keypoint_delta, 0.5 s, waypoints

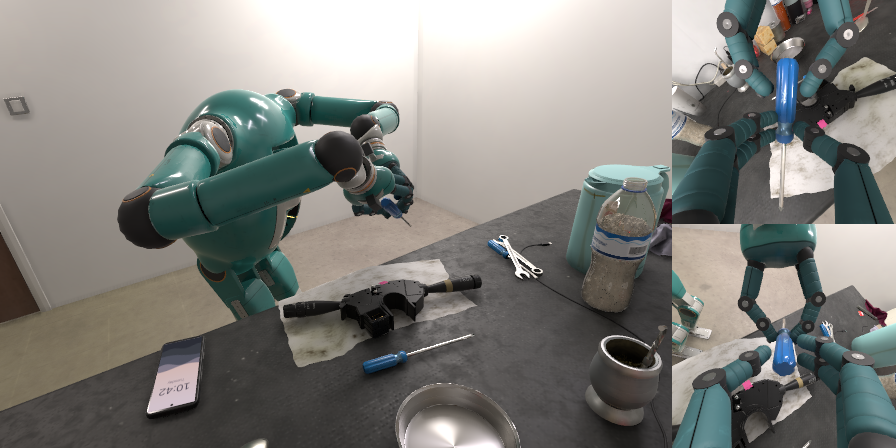R 80 293 696, 38 63 68, 90 -43 -10, 28, tips 0 -23 145, 12 22 146, -12 22 146. L 98 318 737, 18 54 -82, -89 45 10, 16, tips 0 19 145, 12 -14 147, -12 -15 147. Camera 493, -3 42 90, 100 8 0

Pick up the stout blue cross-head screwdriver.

R502505504497502502505497500t500497501i500501500m500501500 L500500500512493499487506502t500490496i500508498m500509497
